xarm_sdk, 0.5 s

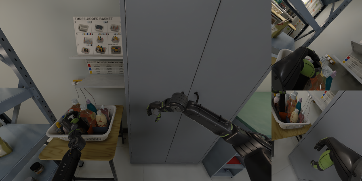R 502 -166 1016, 8 3 -100, 91 41 8, 43, tips 15 17 124, 24 76 126, 6 76 125, -10 40 66, -21 39 59. L 632 351 980, 100 -7 -1, -7 -98 -20, 21, tips 16 -28 124, 23 -63 125, 7 -67 125, -10 -43 56, -22 -42 51. Base. Head -7 30. Camera 114 -11 1436, 86 -10 -50, -12 -99 0
right.set_servo_cartesian([502.0, -165.5, 1016.0, 175.3, 0.5, 114.2])
right.set_gripper_position(385)
right.move_thumb(14.6, 17.5, 123.9)
right.move_index(23.6, 75.8, 125.6)
right.move_middle(6.3, 76.1, 125.2)
right.move_ring(-9.8, 39.9, 65.8)
right.move_little(-21.3, 38.9, 59.5)
left.set_servo_cartesian([631.6, 350.6, 979.7, -91.8, -78.3, -92.5])
left.set_gripper_position(188)
left.move_thumb(15.6, -28.4, 123.6)
left.move_index(23.0, -62.6, 124.7)
left.move_middle(6.6, -66.7, 124.7)
left.move_ring(-10.1, -43.2, 55.7)
left.move_little(-22.1, -42.0, 51.0)
base.move(0.0, 0.0, 0.0)
head.move(-6.9, 29.8)

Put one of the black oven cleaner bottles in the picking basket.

right.set_servo_cartesian([501.6, -165.5, 1016.2, 175.2, 0.5, 114.2])
right.move_thumb(14.6, 17.6, 123.9)
right.move_index(23.6, 76.1, 125.6)
right.move_middle(6.3, 76.9, 125.2)
right.move_ring(-9.9, 39.8, 65.8)
right.move_little(-20.9, 39.0, 58.9)
left.set_servo_cartesian([631.8, 349.1, 974.5, -91.6, -77.8, -92.7])
left.set_gripper_position(59)
left.move_thumb(17.2, -45.3, 118.7)
left.move_index(21.9, -56.0, 122.7)
left.move_middle(6.4, -58.2, 121.7)
left.move_ring(-10.4, -42.6, 55.8)
left.move_little(-21.4, -41.2, 50.9)
base.move(0.0, -0.1, 0.0)
